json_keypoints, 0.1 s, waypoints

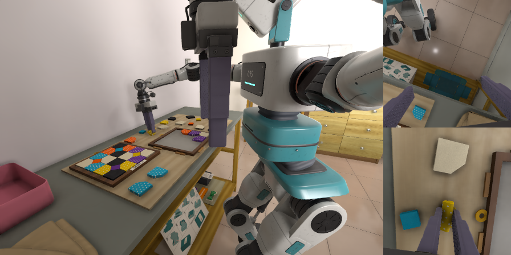R 577 -341 832, -14 10 -99, -81 57 17, 19. L 322 299 1081, 0 0 -100, 0 100 0, 128. Base. Camera 361 590 1180, -2 -94 -34, -100 3 -4
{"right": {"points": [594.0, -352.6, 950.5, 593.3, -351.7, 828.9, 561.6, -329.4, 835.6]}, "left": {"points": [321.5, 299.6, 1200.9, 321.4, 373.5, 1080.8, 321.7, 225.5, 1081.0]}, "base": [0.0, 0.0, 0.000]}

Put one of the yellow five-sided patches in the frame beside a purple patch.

{"right": {"points": [589.8, -348.4, 974.7, 586.2, -345.7, 853.7, 559.9, -327.1, 859.3]}, "left": {"points": [321.4, 299.1, 1201.6, 321.3, 373.0, 1081.6, 321.6, 225.0, 1081.7]}, "base": [-0.7, 0.0, 0.000]}
